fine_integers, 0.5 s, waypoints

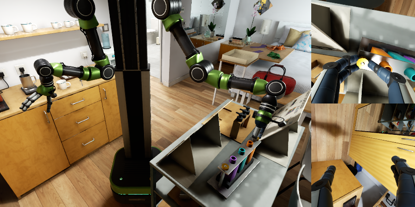R 301 -482 198, 45 -45 -77, 74 -29 61, 126, tips 0 -75 146, 12 74 147, -12 74 147. L 489 633 152, -1 2 -100, 75 -66 -2, 17, tips 0 18 144, 12 -18 146, -12 -15 145. Base. Camera 1130 156 744, -85 1 -53, 1 100 0
30096,-48153,19799,20923,12907,2083,12610,0,-7487,14558,1151,7369,14672,-1152,7369,14672,48892,63303,15230,-28436,-12882,112,1713,0,1818,14381,1151,-1755,14605,-1152,-1457,14535,0,0,0

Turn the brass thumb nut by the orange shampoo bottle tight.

30191,-48097,19808,20932,12915,2069,12610,0,-7483,14560,1151,7360,14675,-1152,7360,14675,49107,63327,15222,-25760,-17908,161,2317,0,2060,14405,1151,-2149,14632,-1152,-1805,14565,-11,-3,5
